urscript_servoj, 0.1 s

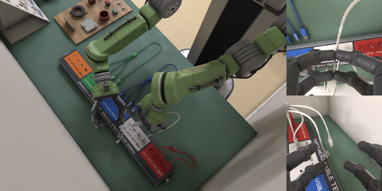R joints 15 -4 48 38 93 -76 16, 648 -125 84, 60 73 -34, 79 -61 9, 64, tips 18 -33 146, 18 46 147, -18 24 146, -18 -23 147. L joints -24 16 45 53 129 135 40, 572 -21 136, 11 -5 -99, 40 92 0, 0, tips 18 8 131, 18 -5 132, -18 -7 132, -18 6 132. Torso joints 724. Base. Camera 802 66 980, -32 -17 -93, -61 79 6
servoj([0.2569, -0.0631, 0.8345, 0.6632, 1.6262, -1.3192, 0.2807]) # right
rq_move(126) # right
set_thumb([0.018, -0.033, 0.146]) # right
set_index([0.018, 0.046, 0.147]) # right
set_middle([-0.018, 0.024, 0.146]) # right
set_ring([-0.018, -0.023, 0.147]) # right
servoj([-0.4203, 0.2812, 0.7783, 0.9231, 2.2582, 2.3594, 0.6949]) # left
rq_move(255) # left
set_thumb([0.018, 0.008, 0.131]) # left
set_index([0.018, -0.005, 0.132]) # left
set_middle([-0.018, -0.007, 0.132]) # left
set_ring([-0.018, 0.006, 0.132]) # left
set_torso([0.724])
set_base([0.000, 0.000, 0.0000])

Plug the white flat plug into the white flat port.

servoj([0.1854, -0.1918, 0.8091, 0.7809, 1.6666, -1.0636, 0.1083]) # right
rq_move(168) # right
set_thumb([0.018, -0.021, 0.147]) # right
set_index([0.018, 0.034, 0.147]) # right
set_middle([-0.018, 0.021, 0.146]) # right
set_ring([-0.018, -0.021, 0.147]) # right
servoj([-0.4199, 0.2844, 0.7744, 0.9220, 2.2611, 2.3554, 0.6972]) # left
set_thumb([0.018, 0.001, 0.126]) # left
set_index([0.018, 0.006, 0.124]) # left
set_middle([-0.018, 0.005, 0.124]) # left
set_ring([-0.018, -0.005, 0.125]) # left
set_base([0.000, 0.000, 0.0001])
